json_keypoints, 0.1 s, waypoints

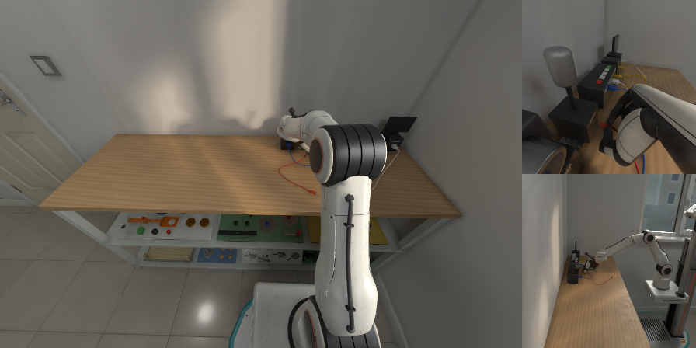R 789 -69 39, 51 -1 -86, -2 -100 -1, 0, tips 26 52 154, 26 79 156, 10 64 89, -15 61 79, -31 59 72. Base. Camera 23 159 614, 71 2 -71, 3 -100 0
{"arm": {"points": [727.1, -67.9, 141.8, 789.0, -58.7, 39.0, 788.6, -78.7, 38.8], "thumb": [25.6, 52.5, 154.3], "index": [26.0, 79.2, 156.3], "middle": [9.5, 64.3, 89.3], "ring": [-14.7, 61.2, 79.4], "little": [-31.2, 59.3, 72.1]}, "base": [0.0, 0.0, 0.000]}

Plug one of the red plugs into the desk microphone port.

{"arm": {"points": [733.0, -68.0, 141.4, 795.4, -59.1, 38.8, 794.9, -79.1, 38.7], "thumb": [25.9, 57.5, 152.3], "index": [27.0, 75.2, 154.3], "middle": [9.5, 64.4, 89.5], "ring": [-14.3, 61.0, 79.7], "little": [-30.1, 58.4, 73.6]}, "base": [0.0, 0.1, 0.000]}
